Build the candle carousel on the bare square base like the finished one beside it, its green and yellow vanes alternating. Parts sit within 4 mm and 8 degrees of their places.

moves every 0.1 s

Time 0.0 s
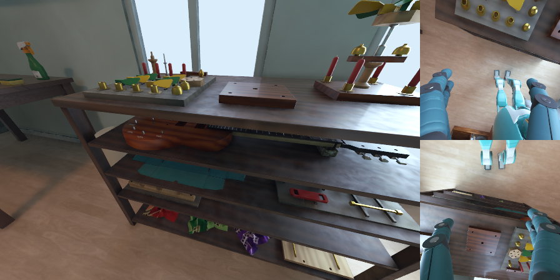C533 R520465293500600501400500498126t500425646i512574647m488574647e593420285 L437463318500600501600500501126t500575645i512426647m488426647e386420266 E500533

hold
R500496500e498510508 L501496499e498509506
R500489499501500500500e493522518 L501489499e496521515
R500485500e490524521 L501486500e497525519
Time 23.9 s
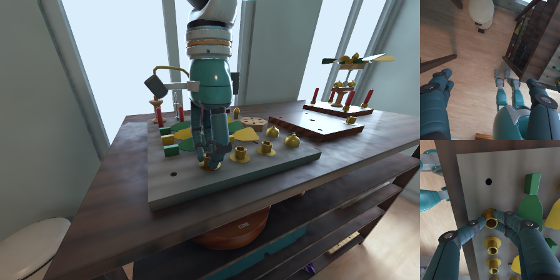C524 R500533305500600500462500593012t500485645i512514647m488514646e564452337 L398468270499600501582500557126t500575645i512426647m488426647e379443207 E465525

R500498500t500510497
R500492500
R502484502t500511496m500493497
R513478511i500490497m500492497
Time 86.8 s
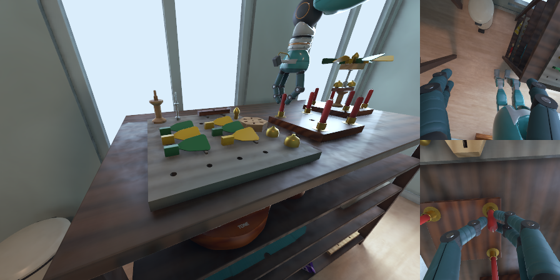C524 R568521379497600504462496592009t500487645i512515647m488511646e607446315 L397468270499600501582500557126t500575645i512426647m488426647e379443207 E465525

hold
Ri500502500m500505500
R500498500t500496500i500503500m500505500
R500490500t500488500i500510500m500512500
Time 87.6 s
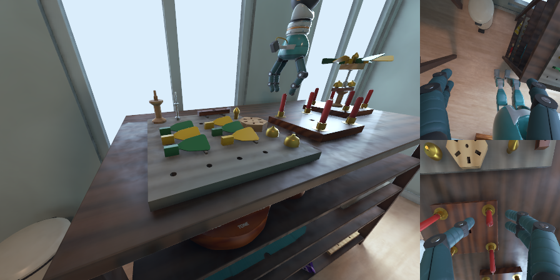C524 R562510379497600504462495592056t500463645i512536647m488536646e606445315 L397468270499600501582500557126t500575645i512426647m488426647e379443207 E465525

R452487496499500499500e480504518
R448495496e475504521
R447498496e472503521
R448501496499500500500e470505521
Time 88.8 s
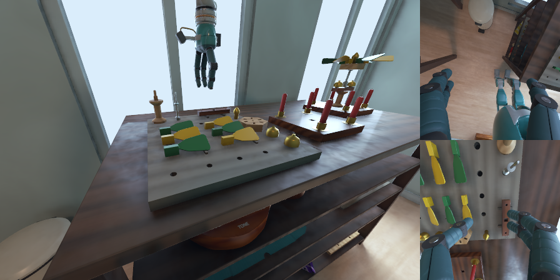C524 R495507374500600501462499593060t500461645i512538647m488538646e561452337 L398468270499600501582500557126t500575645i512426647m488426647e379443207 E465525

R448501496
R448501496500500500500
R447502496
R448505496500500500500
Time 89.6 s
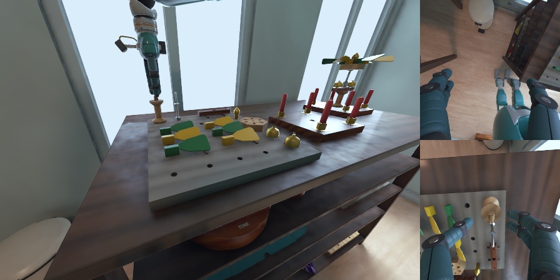C524 R457513371500600500462500593060t500461645i512538647m488538646e521458332 L398468270499600501582500557126t500575645i512426647m488426647e379443207 E465525

hold
hold
hold
hold
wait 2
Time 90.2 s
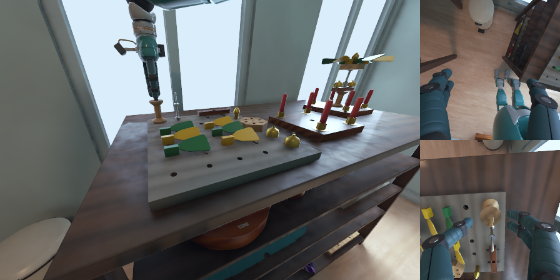C524 R456514371500600500462500593060t500461645i512538647m488538646e521458332 L398468270499600501582500557126t500575645i512426647m488426647e379443207 E465525

R501509500t500505500i500495500m500495500
R501518500
R501526500i500495500e501510502
R500528500t500505500i500495500m500496500e500510501
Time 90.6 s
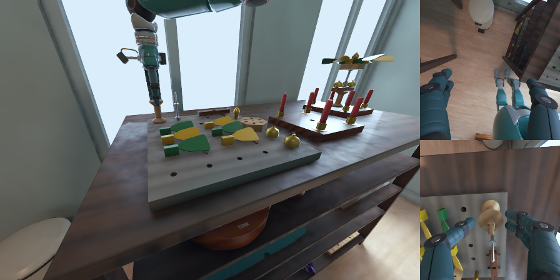C524 R457521371500600500462500593052t500465645i512534647m488534646e521461333 L398468270499600501582500557126t500575645i512426647m488426647e379444207 E465525

R500523500t500505500i500495500m500495500
R500515500i500495500
R500508500t500505500i500495500m500496500
Rt500505500i500495500m500496500
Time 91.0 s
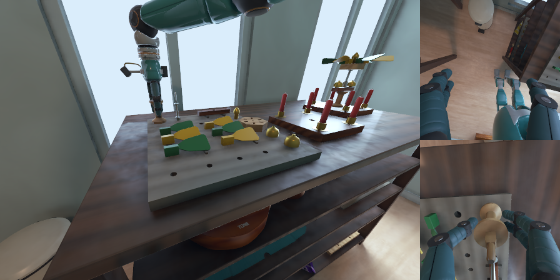C524 R457528371500600500462500593042t500470645i512529647m488530646e521465333 L398468270499600501582500557126t500575645i512426647m488426647e379443207 E465525

Ri500495500m500496500
Rt500504500i500495500m500496500
Rt500504500i500495500m500496500
Rt500504500i500495500m500496500
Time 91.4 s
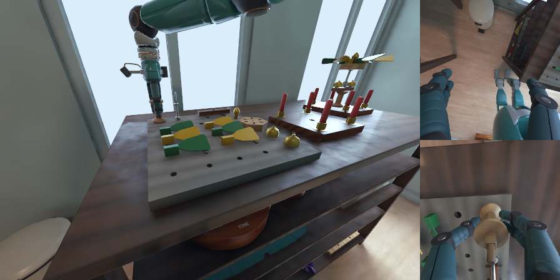C524 R457528371500600500462500593032t500475645i512523647m488525646e521465333 L397468270499600501582500557126t500575645i512426647m488426647e379443207 E465525

Rt500504500i500495500m500496500
Rt500504500i500495500m500496500
Rt500504500i500495500m500496500
Rt500504500i500495500m500496500
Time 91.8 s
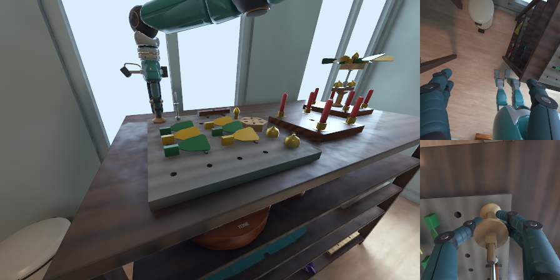C524 R457528371500600500462500593022t500480645i512517647m488521646e521465333 L397468270499600501582500557126t500575645i512426647m488426647e379443207 E465525

Rt500504500i500495500m500496500
Rt500504501i500495500m500496501
Rt500499500i500499499m500496500
Ri500500499m500496500
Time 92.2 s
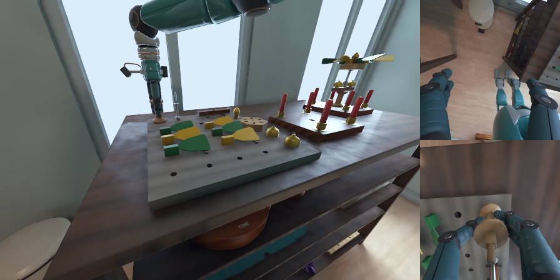C524 R457528371500600500462500593016t500483646i512515647m488517647e521465333 L397468270499600501582500557126t500575645i512426647m488426647e379443207 E465525

Rm500495500
Rm500495500
Rt500503499i500498499m500499499
Rt500507498i500495499m500496498
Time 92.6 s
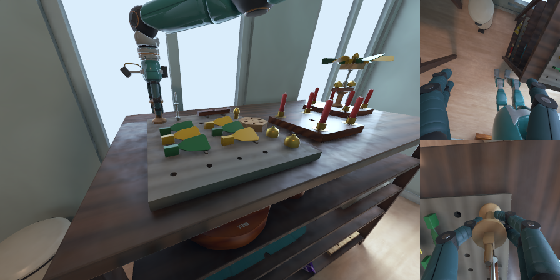C524 R457528371500600500462500593016t500481645i512515646m488514647e521465333 L398468270499600501582500557126t500575645i512426647m488426647e379443207 E465525

Rm500497498
Rt500508498i500495499m500495498
Rt500508497i500494498m500494498
Rt500508497i500493497m500493497
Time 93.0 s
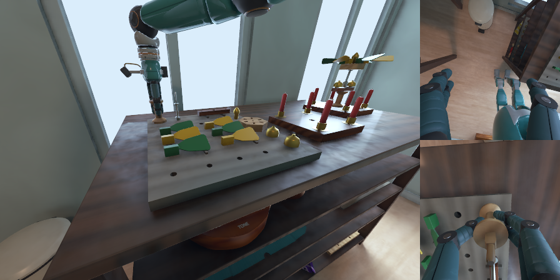C524 R457528371500600500462500593013t500483645i512514646m488514646e521465333 L398468270499600501582500557126t500575645i512426647m488426647e379443207 E465525

Rt500509497i500492497
hold
Rm500493498
R500498500
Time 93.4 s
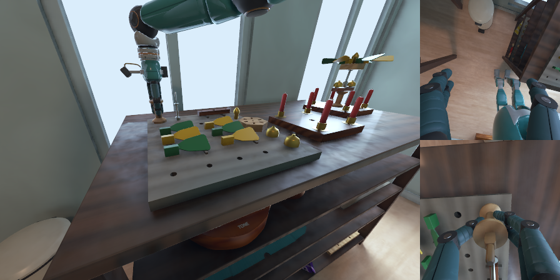C524 R457528371500600500462500593013t500483645i512513646m488513646e521465333 L397468270499600501582500557126t500575645i512426647m488426647e379443207 E465525

R500492500
R500482500
R500468500
R502456500
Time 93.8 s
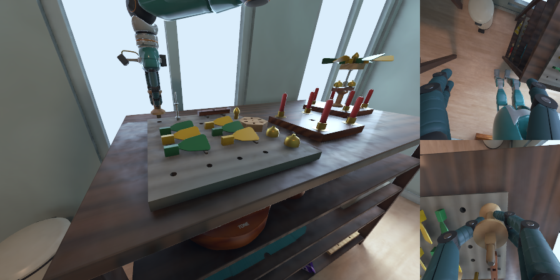C524 R457518371500600500462500593013t500483645i512513646m488513646e521461333 L397468270499600501582500557126t500575645i512426647m488426647e379443207 E465525

R511452500
R522454500
R536465500i500492497e539479509
R547478500t500511496i500491497m500492497e550484510
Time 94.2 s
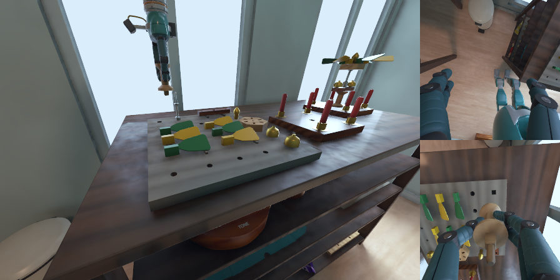C524 R469501371500600501462499593013t500483645i512513646m488513646e532451335 L397468270499600501582500557126t500575645i512426647m488426647e379443207 E465525

R553490500t500512495i500490496m500491496e556491508
R555498500t500511496m500492497
R556502499t500509496i500492497m500493497
R555501500t500511496i500491497m500492497
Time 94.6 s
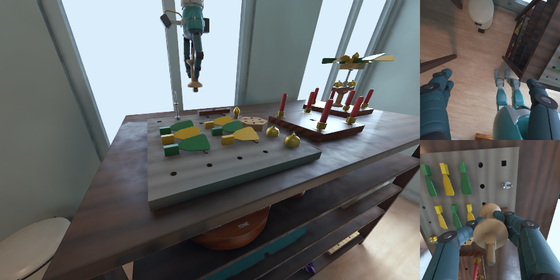C524 R492499371500600501462499593012t500483645i512513646m488513646e556449337 L397467270499600501582500557126t500575645i512426647m488426647e379443207 E465525

R555502500499500499500t500512495i500490496m500491497
R555502500t500511496i500491497m500492498
R555502500t500509497i500492497m500494498
R555502500e545492482
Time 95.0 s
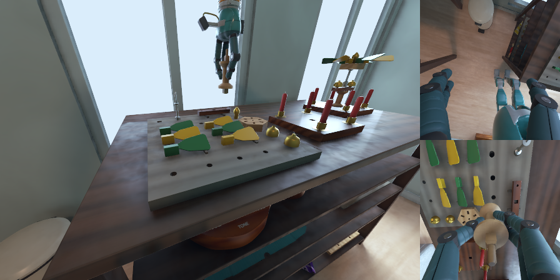C524 R516501371500600500462500593013t500483645i512513646m488513647e578448333 L397467270499600501582500557126t500575645i512426647m488426647e379443207 E465525

R555502500e542491480
R555501499e541496478
R555502500e537496477
R555502500
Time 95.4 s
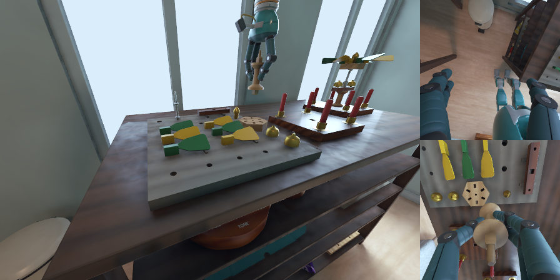C524 R540501371500600500462500593013t500483645i512513646m488513647e596445323 L397467270499600501582500557126t500575645i512426647m488426647e379443207 E465525

R554502500
R554502500
R555502500
R555503500
